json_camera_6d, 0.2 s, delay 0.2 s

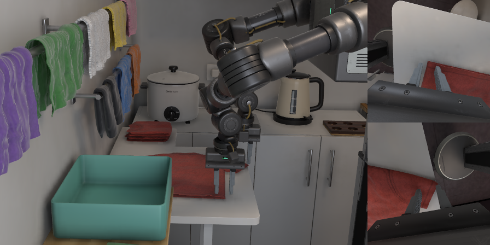R 194 125 1681, -2 96 29, 100 3 -5, 36. L 117 194 1455, -1 95 30, -100 -3 5, 30. Base. Camera 645, 1 -95 -30
{"right": {"position": [0.194, 0.125, 1.681], "rotation": [0.058, -0.288, 0.956, 0.998, 0.032, -0.051], "gripper": 0.036}, "left": {"position": [0.117, 0.194, 1.455], "rotation": [-0.059, 0.300, -0.952, -0.998, -0.031, 0.052], "gripper": 0.030}, "base": [0.000, 0.000, 0.000]}

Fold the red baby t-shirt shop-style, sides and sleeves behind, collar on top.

{"right": {"position": [0.195, 0.132, 1.683], "rotation": [0.058, -0.300, 0.952, 0.998, 0.030, -0.051], "gripper": 0.036}, "left": {"position": [0.116, 0.201, 1.457], "rotation": [-0.058, 0.300, -0.952, -0.998, -0.031, 0.051], "gripper": 0.030}, "base": [0.000, 0.000, 0.000]}
